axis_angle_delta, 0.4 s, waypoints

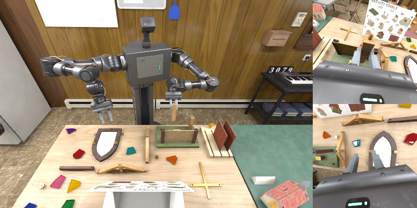R 438 -399 253, 40 8 -91, -16 -98 -16, 39. L 495 28 257, 83 -32 -46, -36 -93 0, 23. Base. Camera 1131 -379 882, -72 31 -62, 39 92 1

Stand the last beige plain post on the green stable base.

right position: 0.0 0.0 0.0
left position: -5.4 -5.5 -6.9; rotation: 0.13 0.92 -0.37 2.7; gripper: 0.0
base: 0.0 0.0 0.0
